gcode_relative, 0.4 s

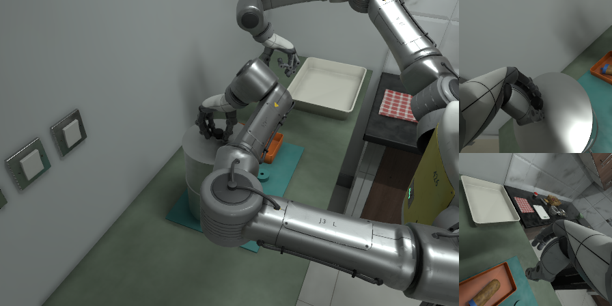R 524 -465 1193, 0 0 -100, -88 -48 0, 52, tips 13 17 134, 26 85 135, 7 85 135, -11 43 71. L 626 -142 1157, 2 4 -100, -96 29 -1, 30, tips 15 -26 134, 26 -72 136, 6 -73 136, -11 -67 131. Base. Camera 371 621 1775, 21 -73 -65, -96 -28 1

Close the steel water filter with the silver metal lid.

T1 G91 G1 X0.0 Y0.0 Z0.0 A0.0 B0.0 C0.0 S51.8
T2 G91 G1 X-13.3 Y5.2 Z41.7 A-1.9 B1.3 C-0.5 S37.3
T2 M100 (thumb) 0.5 -0.3 0.0
T2 M100 (index) -0.7 -2.0 0.0
T2 M100 (middle) 0.0 -1.6 0.0
T2 M100 (ring) 0.0 -6.7 0.0
